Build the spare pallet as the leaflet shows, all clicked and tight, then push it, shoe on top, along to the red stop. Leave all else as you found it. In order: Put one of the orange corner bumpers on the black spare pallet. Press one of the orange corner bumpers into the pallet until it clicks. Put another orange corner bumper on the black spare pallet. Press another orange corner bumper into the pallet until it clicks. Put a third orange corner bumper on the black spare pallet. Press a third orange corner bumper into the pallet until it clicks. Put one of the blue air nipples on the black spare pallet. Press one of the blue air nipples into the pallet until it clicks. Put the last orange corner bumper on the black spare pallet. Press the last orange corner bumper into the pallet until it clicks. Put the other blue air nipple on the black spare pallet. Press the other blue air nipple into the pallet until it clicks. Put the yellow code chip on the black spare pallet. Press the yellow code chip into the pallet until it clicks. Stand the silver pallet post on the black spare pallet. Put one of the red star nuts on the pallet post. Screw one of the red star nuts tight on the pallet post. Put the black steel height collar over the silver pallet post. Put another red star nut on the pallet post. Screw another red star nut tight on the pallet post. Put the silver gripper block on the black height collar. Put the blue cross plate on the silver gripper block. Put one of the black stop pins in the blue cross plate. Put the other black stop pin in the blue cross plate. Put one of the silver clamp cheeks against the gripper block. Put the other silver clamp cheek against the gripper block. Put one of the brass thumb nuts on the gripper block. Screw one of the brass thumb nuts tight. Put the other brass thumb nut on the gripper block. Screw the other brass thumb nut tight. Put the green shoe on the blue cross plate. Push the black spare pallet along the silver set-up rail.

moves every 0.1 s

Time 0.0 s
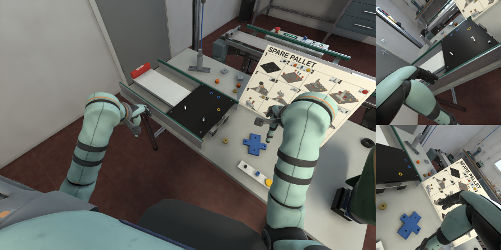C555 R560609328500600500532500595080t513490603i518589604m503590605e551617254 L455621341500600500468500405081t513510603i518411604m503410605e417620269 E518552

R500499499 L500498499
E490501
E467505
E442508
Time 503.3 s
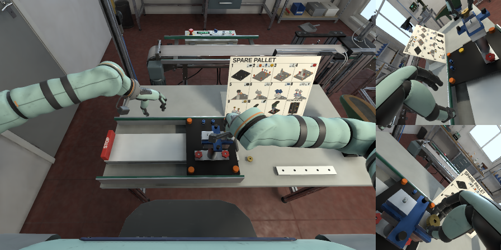C556 R530618325500600500510500599017t512524604i520554606m505553605e602578293 L467617349500600500413500451046t513490605i520432606m505431605e388567296 E500554

Rt501507499i499497499m500495499
Rt500502500i500499500m500498500
R500498500500495500500t500499500i500501500m500501500
R500498499500476500500i500501500
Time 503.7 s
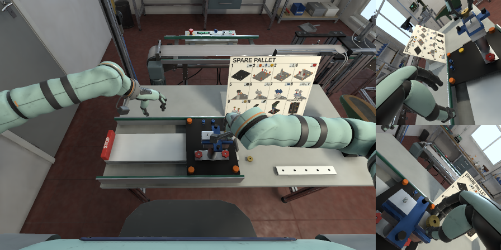C556 R530618325500600500507500600019t512522605i520554606m505554606e603578293 L467617349500600500413500451046t513490605i520432606m505431605e388567296 E500554

R500499498500456500500t500499500i500502500m500502500
R501499498500447500500t500498500i500503500m500503500
R501498499500445500500t500494500i500507500m500507500
R500498499499445500500t500495500m500507499
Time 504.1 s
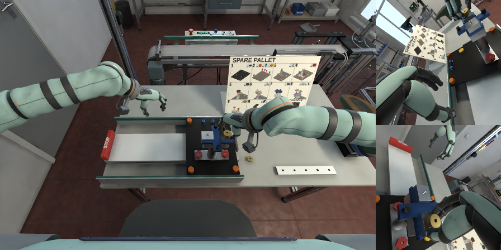C556 R530618325502600500429502571028t512518604i520559606m505559606e615568285 L467617349500600500413500451046t513490605i520432606m505431605e387567296 E500554

R500498500499446501500t500497500m500504499
R500498501500447501500
R499498501500447501500t501500500m501500500
R499497500499446501500
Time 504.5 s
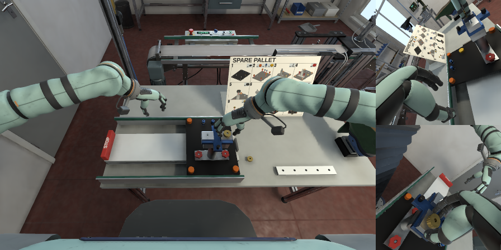C556 R531618325502600501400502497032t512517604i520562606m505562605e614560289 L467617349500600500413500451046t513490605i520432606m505431605e388567296 E500554

R499497499498445501500
R499498498499445500500
R499498498499446500500t500503500i500496500m500497500
R499498499499446499500t500505500i500494500m500495500
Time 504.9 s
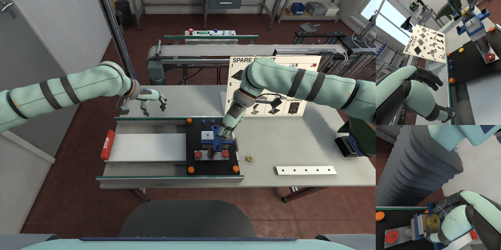C556 R530617325500600501436500424030t513518604i520560606m506561605e602563300 L467617349500600500413500451046t513490605i520432606m505431605e388567296 E500554

R499498499500449499500t500505500i500494500m500495500
R499498499500470499500t500504500i500494500m500495500
R500499498499495499500t500504500i500494500m500495500
R501499498500522500500t500504500i500498500m500495500
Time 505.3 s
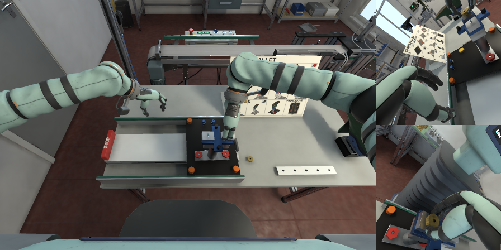C556 R530617325500600500460500408020t513522605i521555606m506555605e594562306 L468617349500600500413500451046t513490605i520432606m505431605e388567296 E500554

R502499498501544500500t500499500m500495500
R502499499500553500500t500502499i499496499m500499499
R501499499500554501500t502508498i499492498m499496498
R501499499501554501500t502514497i499491498m499494497
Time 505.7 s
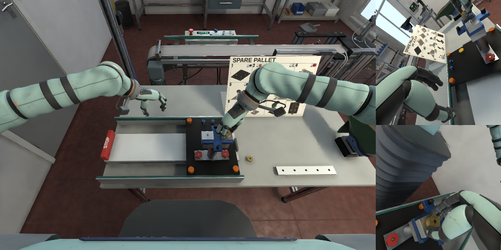C556 R530618325502600500407502464018t512523604i521553606m505554605e607563296 L467617349500600500413500451046t513490605i520432606m505431605e388567296 E500554

R500498500501554501500t503515496i498492498m499492497
R500499500500554501500
R500499499500554501500i498492497
R500499498501554501500
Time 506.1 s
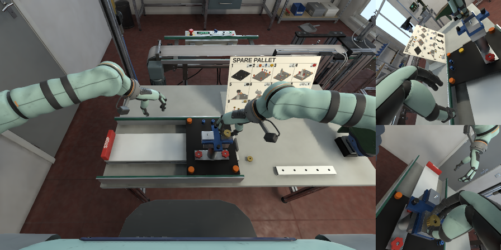C556 R530618325502600499410502544016t511524604i521552606m505554605e616559287 L467617349500600500413500451046t513490605i520432606m505431605e388567296 E500554

R500499498501554501500
R500498500501555501500
R501498500501555501500
R501498500502555500500t508514496
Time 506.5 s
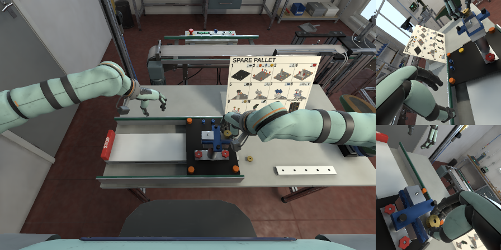C556 R530618325500600499472501596016t508524604i521553605m505553605e612568288 L467617349500600500413500451046t513490605i520432606m505431605e388567296 E500554

R500498499501551499500
R499498499501532499500t509513497i497492498
hold
R499498499501502499500t512513496i498491497
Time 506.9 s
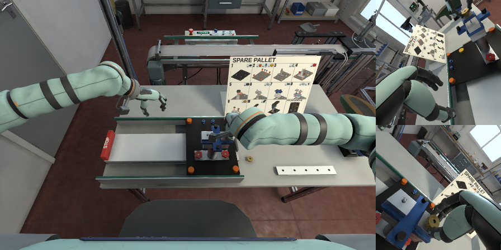C556 R530618325500600500510500600015t507524604i520552606m505552605e603575295 L467617349500600500413500451046t513490605i520432606m505431605e388567296 E500554

hold
Rt510510498i499493498m500496498
Rt503503500i499498500m500499500
R499498499500495500500t499500500i499501500m500501500
R499499499500476500500t500499500i499502500m500502500
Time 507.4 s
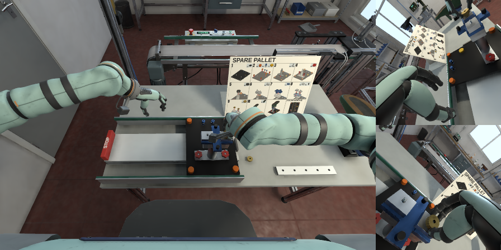C556 R530617325500600500507500600017t506523604i521553606m505553605e603575294 L467617349500600500413500451046t513490605i520432606m505431605e388567296 E500554

R500499498499457499500t501498500i500502500m500502500
R500499498500447499500t501498500i500503500m500503500
R500499498500445500500t501495500i500507500m500506500
R501498499499446501500t503494500i499508499m500507499
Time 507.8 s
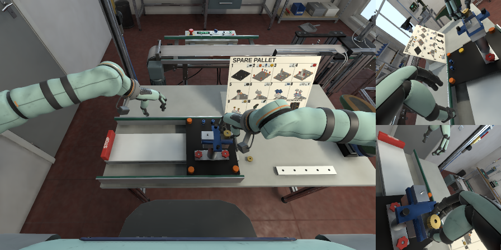C556 R530618325502600500437502578023t507520604i520557606m505557605e615565286 L467617349500600500413500451046t513490605i520432606m505431605e388567296 E500554

R501498500499448501500t504496501i500505500m500506500
R500498501500448501500t504499500m501503500
R500498501500447501500t503500500
R499498500499446501500
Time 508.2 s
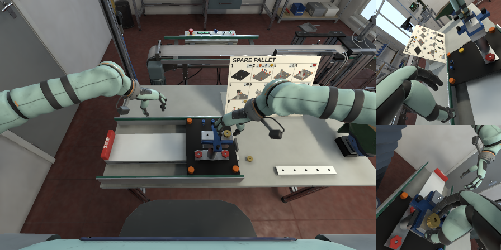C556 R531618325502600501400502509032t511517604i520562606m505562605e614558289 L467617349500600500413500451046t513490605i520432606m505431605e388567296 E500554

R498497499499446501500
R499498498499445500500
R499498499499445499500t501502500i500496499m500498500
R498498499499446499500t501504500i500493499m500495500
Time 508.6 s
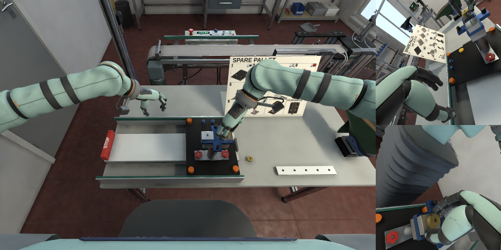C556 R530618325500600501427501432032t512517604i520561606m506562605e602561300 L467617349500600500413500451046t513490605i520432606m505431605e388567296 E500554

R499498498499448499500
R499498498499467499500t500504500i500495500m500495500
R499498499500492499500t500503500i499496500m500495500
R501498498500520500500t500503500i499501500m500495500
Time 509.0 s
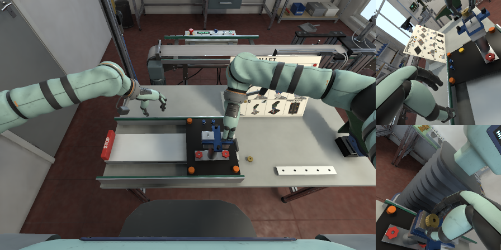C556 R530617325500600500466500406021t513521604i521556605m506556605e593560306 L468617349500600500413500451046t513490605i520432606m505431605e388567295 E500554

R502499498500542500500t500503500m500495500
R502499499500552500500t500499500m500495500
R501499499501554500500t501504499i500497499m499498499
R501499499501554501500t502509498i500494499m499495498
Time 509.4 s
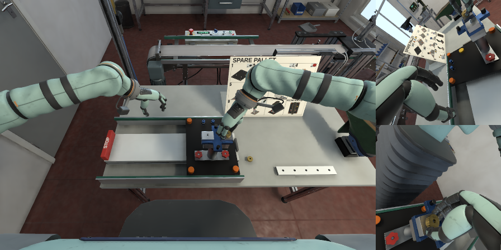C556 R530618325502600500417501444021t512521604i520557605m506554606e606561297 L467617349500600500413500451046t513490605i520432606m505431605e388567296 E500554

R501498499501554501500t502515496i499492498m499493496
R501498499500554501500t502513497
R500499498500552501500i499492498m500493497
R500499497501551501500t507512497
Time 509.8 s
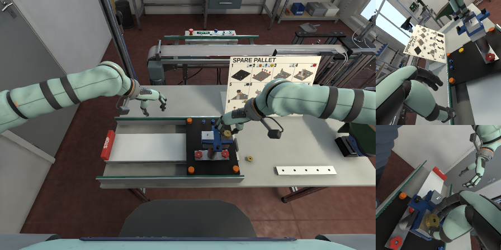C556 R530618325502600500405502531016t508525604i520554605m505552605e615557288 L467617349500600500413500451046t513490605i520432606m505431605e388567296 E500554

R500498497501551501500
R499498497501553501500t509512497
R499498498501555501500
R498498498501555501500t512511497
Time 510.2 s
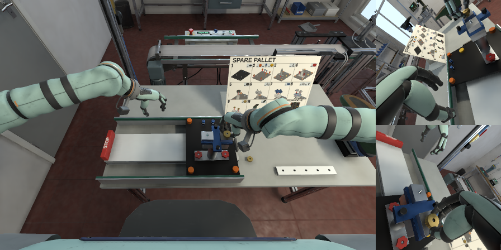C556 R530618325501600499457502590014t507526603i521554605m505551604e613565288 L467617349500600500413500451046t513490605i520432606m505431605e387567296 E500554

R498498498501554500500
R497497498502538499500t512511497i498492498m500497499
R495497499502516499500
R496498499t511509498
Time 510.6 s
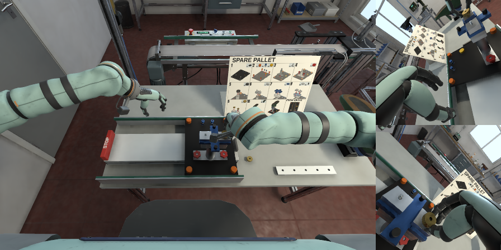C556 R531618325500600500509500600009t509528603i520553605m505547603e602572296 L467617349500600500413500451046t513490605i520432606m505431605e387567296 E500554

Rt505510497m500498500
Rt505511497
Rt505507498i499495498m500501500
Rt505497501i500502500m500509502
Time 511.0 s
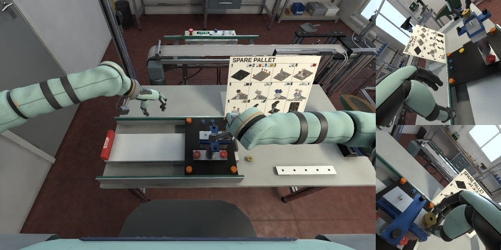C556 R530618325500600500510500599008t508529603i520553605m505546603e602573296 L467617349500600500413500451046t513490605i520432606m505431605e387567296 E500554

Rt505488501i500509500m500516502
Rt505487501i500510500m500515502
Rt506487501i500509500m500510501
Rt502493500i500504500
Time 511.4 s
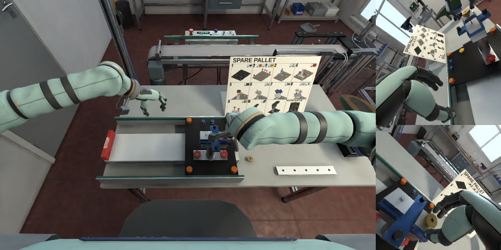C556 R530617325500600500510500599034t513515604i520563605m505562605e603573296 L467617349500600500413500451046t513490605i520432606m505431605e388567296 E500554

Rt500498500
hold
hold
hold
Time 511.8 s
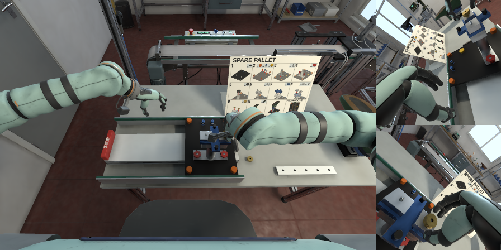C556 R530617325500600500511500599036t513515604i520563605m505563605e602573296 L467617349500600500413500451046t513490605i520432606m505431605e388567296 E500554

R500488499
R502478499i500501500m500501500
R510480500500499500500
R520489500
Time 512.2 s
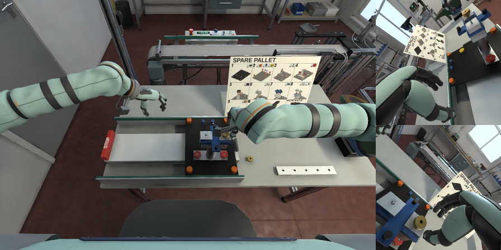C556 R534611325500600500510500600036t513515604i520564605m505564605e605568296 L468617349500600500413500451046t513490605i520432606m505431605e388567296 E500554

R531506501500499500500
R538524501500498500500
R538536501500498500500
R535541502500498500500
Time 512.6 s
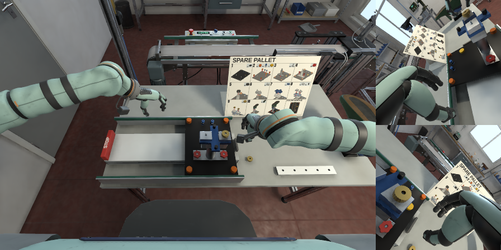C556 R549623326500600500507500600036t513515604i520564605m505564605e617568282 L467617349500600500413500451046t513490605i520432606m505431605e388567296 E500554

R532544502500497500500e516505472
R529547501501497500500e510506478
R525549501501497500500
R521550501
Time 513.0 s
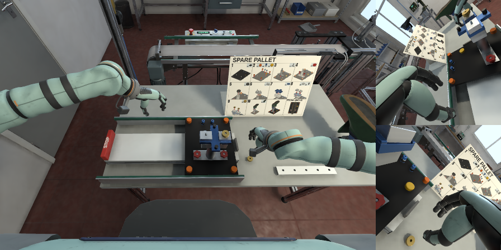C556 R562644327500600500502500600036t513515604i520564605m505564605e622571271 L467617349500600500413500451046t513490605i520432606m505431605e388566296 E500554

R517551500500498501500
R513549500500498501500
R507541499
R502530499e492516500
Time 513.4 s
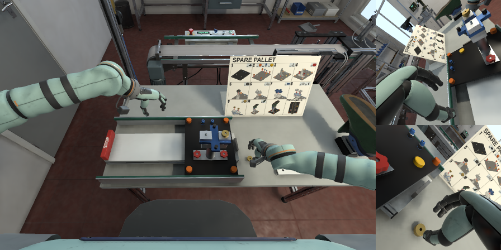C556 R566665327500600499500501600036t513515604i520564605m505564605e619581268 L467617349500600500413500451046t513490605i520432606m505431605e388566296 E500554

R500515499
R499503499
hold
hold
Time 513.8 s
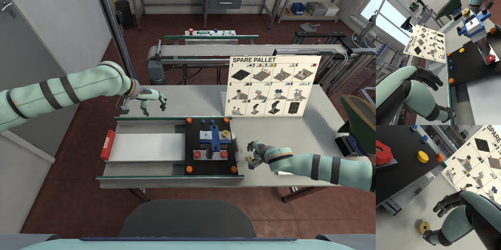C556 R567667327500600500500500600036t513515604i520564605m505564605e618583268 L467617349500600500413500451046t513490605i520432606m505431605e388566296 E500554

R500498499500499500500
hold
R500504499
R502513498
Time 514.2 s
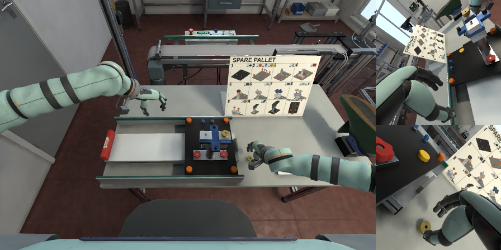C556 R567669327499600499500501600036t513515604i520564605m505564605e618583268 L467617349500600500413500451046t513490605i520432606m505431605e388566296 E500554

R503518498501501499500
R501517499
R500512499
hold
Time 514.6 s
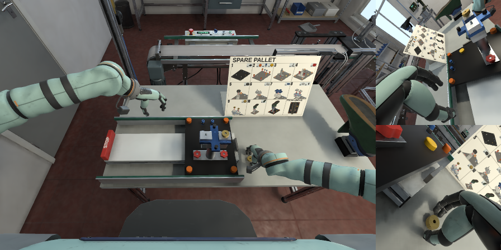C556 R568676327500600500500500600036t513515604i520564605m505564605e616588267 L467617349500600500413500451046t513490605i520432606m505431605e388567296 E500554

hold
Rt500502500i500498500m500497500
Rt500504500i500496500m500495500
Ri500496500m500495500
Rt500504500i500496500m500495500
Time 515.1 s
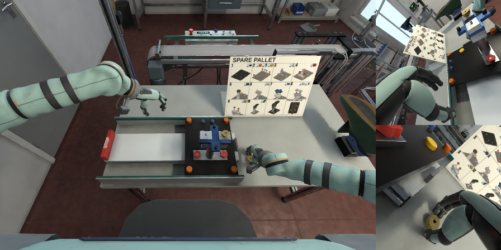C556 R568676327500600500500500600030t513518604i520561605m505560605e616589267 L467617349500600500413500451046t513490605i520432606m505431605e388567296 E500554

Ri500496500m500495500
Rt500503500i500496500m500495500
Ri500496501m500495500
Rt500503501i500496501m500495500
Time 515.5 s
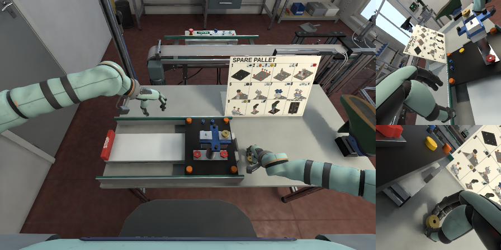C556 R568676327500600500500500600023t513520604i520557605m505555605e616589267 L467617349500600500413500451046t513490605i520432606m505431605e388567296 E500554

Rt500503501i500495500m500497500
Rt500499500i500493499m500500499
Ri500493499
Rt500506499i499497499m500496499
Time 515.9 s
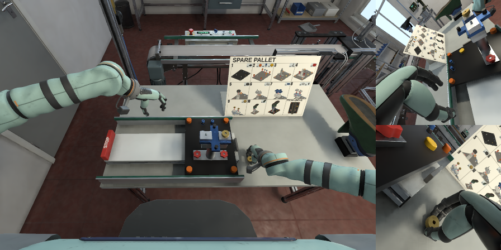C556 R568676327500600500500500600020t513519605i521552606m505553605e616589267 L467617349500600500413500451046t513490605i520432606m505431605e388567296 E500554

Rt501513498i499497499m500494499
Ri499498499m500495499
Rt501512497
Ri499495498m500495498
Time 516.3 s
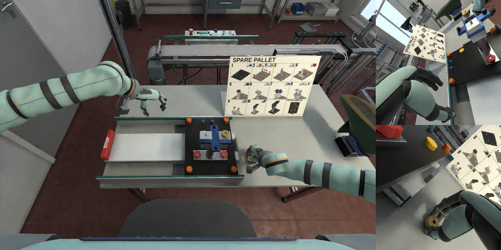C556 R568676327500600500500500600017t513522605i520552606m506552606e616589267 L467617349500600500413500451046t513490605i520432606m505431605e388567296 E500554

hold
R499499499m499494497
hold
hold
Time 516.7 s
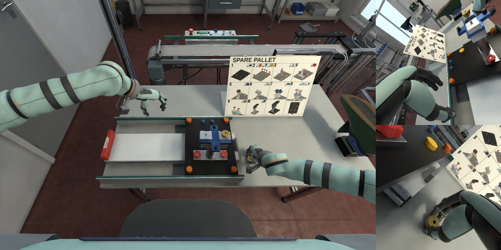C556 R567676327500600500500500600017t513522605i520552605m505552605e615589267 L467617349500600500413500451046t513490605i520432606m505431605e388567296 E500554

Rt501512497m500494498
R500492499500499500500
R500480499500498500500t501513497
R499468500500496500500
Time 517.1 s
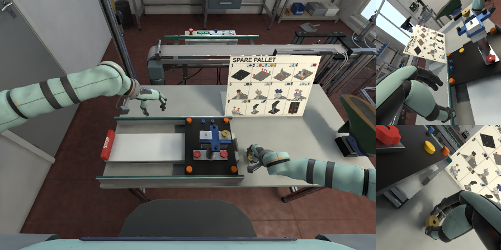C556 R567672327500600500499500600017t513522605i520552605m505552605e617586267 L467617349500600500413500451046t513490605i520432606m505431605e388566296 E500554

R498458500500493500500t501514496i499494498m500493497e514468506
R495452499500490500500t501515496i499493498m500492497e515462507
R492449499500487500500e513461506
R489450498499485500500e510461506
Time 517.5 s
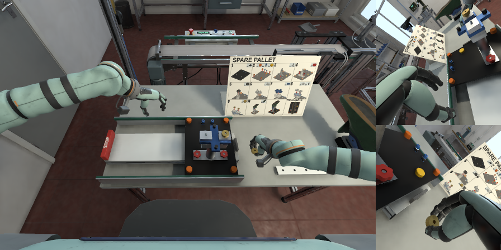C556 R565652327500600501484499599017t513523605i521552605m505552605e623571269 L467617349500600500413500451046t513490605i520432606m505431605e388566296 E500554

R486450499499483500500e507461507
R482451499500482501500e503463508
R478453498500481501500
R473454498500481500500
